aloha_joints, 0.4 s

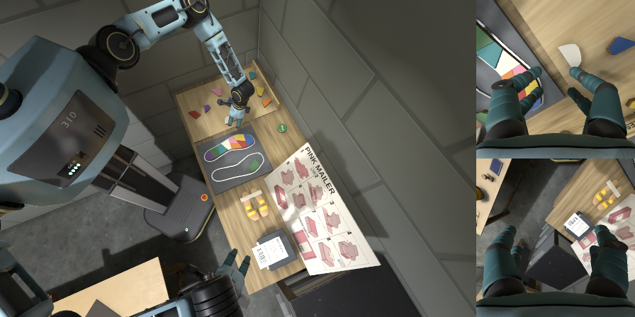R joints 77 23 -70 75 -106 101 138, 552 -112 358, 0 0 -100, 0 100 0, 112, tips 19 -66 131, 19 66 131, -19 66 131, -19 -66 131. L joints 34 82 -83 97 81 -53 -58, 265 444 85, -20 -4 -98, -26 97 1, 40, tips 19 28 131, 19 -28 131, -19 -28 131, -19 28 131. Torso joints 915. Base. Camera 561 -11 975, -20 30 -93, 89 45 -5
[0.593, 1.431, -1.456, 1.693, 1.405, -0.919, -1.015, 0.35, 0.019, 0.028, 0.131, 0.019, -0.028, 0.131, -0.019, -0.028, 0.131, -0.019, 0.028, 0.131, 1.337, 0.401, -1.220, 1.301, -1.851, 1.755, 2.408, 1.00, 0.019, -0.066, 0.131, 0.019, 0.066, 0.131, -0.019, 0.066, 0.131, -0.019, -0.066, 0.131, 0.915, 0.000, 0.000, 0.000]

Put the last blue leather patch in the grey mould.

[0.488, 1.545, -1.533, 1.639, 1.309, -0.837, -1.669, 0.35, 0.019, 0.027, 0.131, 0.019, -0.028, 0.131, -0.019, -0.028, 0.131, -0.019, 0.028, 0.131, 1.337, 0.400, -1.221, 1.299, -1.851, 1.755, 2.406, 1.00, 0.019, -0.066, 0.131, 0.019, 0.066, 0.131, -0.019, 0.066, 0.131, -0.019, -0.066, 0.131, 0.915, 0.000, 0.000, -0.001]
